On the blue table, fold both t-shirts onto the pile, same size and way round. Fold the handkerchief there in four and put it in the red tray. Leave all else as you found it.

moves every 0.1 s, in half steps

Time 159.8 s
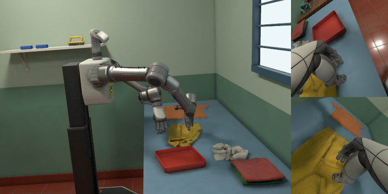C513 R559656692500600502512498599041t514522634i525580635m507580635r489580631e511555615 L509652672494598520470479593031t515473634i525427635m506426636r488426631e504616772

R493504512
L498500502
hold
hold
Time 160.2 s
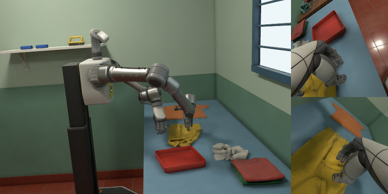C513 R558657693500600503511497599041t514522634i525580635m507580635r489580631e511556615 L509652672494598520470479593031t515473634i525427635m506426636r488426631e504616772

R498502502
R498506502
R498512504
R498518504
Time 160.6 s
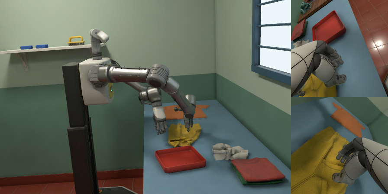C513 R558658693500600503511497599041t514522634i525580635m507580635r489580631e511558616 L509652672494598520470479593031t515473634i525427635m506426636r488426631e504616772

R498524504
R498526502
R496524502502498500500
R496520504
